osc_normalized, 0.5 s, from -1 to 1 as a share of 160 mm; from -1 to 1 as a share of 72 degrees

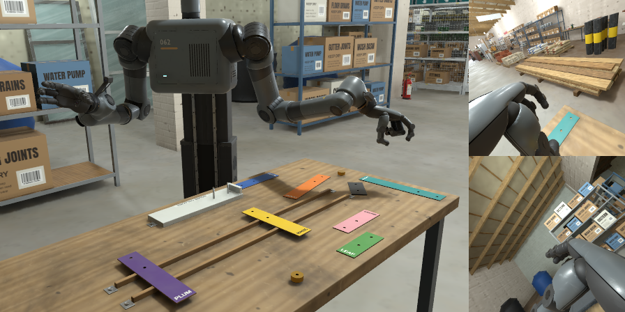R 474 -230 364, 86 51 6, 46 -81 36, 96, tips 17 -13 122, 29 106 123, 6 107 125, -18 107 121. L 126 685 172, 27 26 -93, 46 -88 -12, 36, tips 17 -10 113, 27 -82 114, 6 -44 75, -13 -40 66. Base. Camera 1511 457 525, -94 -20 -28, -21 98 -2

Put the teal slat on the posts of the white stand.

[0.000, 0.000, 0.000, 0.000, 0.000, 0.000, -1.00, 0.000, 0.000, 0.000, 0.000, 0.000, 0.000, 0.000, 0.000, 0.000, 0.000, 0.000, 0.000, -0.233, 0.085, -0.263, -0.208, 0.260, 0.238, 0.25, 0.000, 0.000, 0.000, 0.000, 0.000, 0.000, 0.000, 0.000, 0.000, 0.000, 0.000, 0.000, 0.000, 0.000, 0.000]
